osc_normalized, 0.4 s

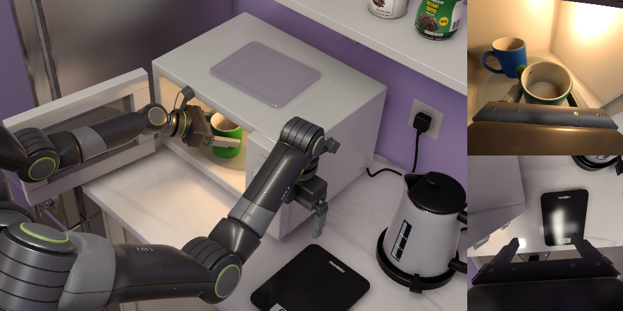R 641 -235 188, 0 0 -100, 0 -100 0, 110. L 788 97 118, 81 -43 -41, -47 -88 0, 78. Camera -86 -776 1199, 52 51 -69, 71 -71 1

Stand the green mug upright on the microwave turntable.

[0.000, 0.000, 0.000, 0.000, 0.000, 0.000, -1.00, 0.017, 0.001, -0.057, -0.001, 0.005, 0.009, -0.10]
